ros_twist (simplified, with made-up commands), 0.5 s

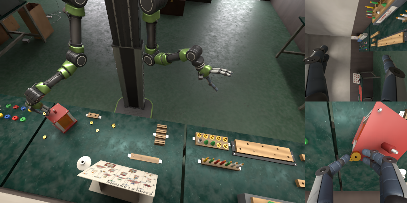R 505 -507 187, -1 2 -100, -7 100 2, 29, tips 0 -23 146, 12 22 147, -12 23 147. L 339 664 512, 49 86 -14, -8 -12 -99, 126, tips 0 75 145, 12 -74 147, -12 -74 147. Base. Camera 1005 312 1176, -58 -4 -81, -11 99 3

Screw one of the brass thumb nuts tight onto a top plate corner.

right_twist: {linear: {x: 0.001, y: -0.001, z: 0.001}, angular: {x: -0.01, y: -0.01, z: 0.63}}
right_gripper: {position: 0.029}
right_thumb: {thumb_x: 0.000, thumb_y: 0.000, thumb_z: 0.000}
right_index: {index_x: 0.000, index_y: 0.000, index_z: 0.000}
right_middle: {middle_x: 0.000, middle_y: 0.000, middle_z: 0.000}
left_twist: {linear: {x: 0.000, y: 0.000, z: 0.000}, angular: {x: 0.00, y: 0.00, z: 0.00}}
left_gripper: {position: 0.126}
left_thumb: {thumb_x: 0.000, thumb_y: 0.000, thumb_z: 0.000}
left_index: {index_x: 0.000, index_y: 0.000, index_z: 0.000}
left_middle: {middle_x: 0.000, middle_y: 0.000, middle_z: 0.000}
cmd_vel: {linear: {x: 0.000, y: 0.000}, angular: {z: 0.000}}
